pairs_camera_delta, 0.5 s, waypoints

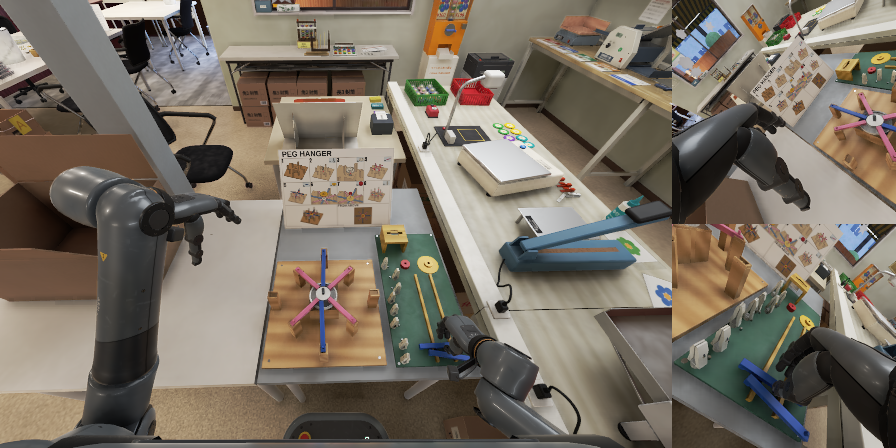R 292 312 668, 0 66 75, -5 -75 66, 14, tips 17 32 124, 25 63 125, 6 63 125, -13 40 67. L -254 28 531, -1 67 74, -33 70 -63, 96, tips 17 13 122, 29 -106 123, 6 -107 125, -18 -107 121. Base. Head 0 49. Camera 759, 0 -66 -75

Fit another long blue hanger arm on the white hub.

R: position x=+1 y=+1 z=+4 rotation rx=+1.1 ry=+0.3 rz=+0.0 grip=+1 thumb thumb_x=+0 thumb_y=+0 thumb_z=+0 index index_x=+0 index_y=+0 index_z=+0 middle middle_x=+0 middle_y=+0 middle_z=+0 ring ring_x=+0 ring_y=+0 ring_z=+0 | L: position x=+0 y=+0 z=+0 | base forward=+0 left=+0 turn_left=+0.0
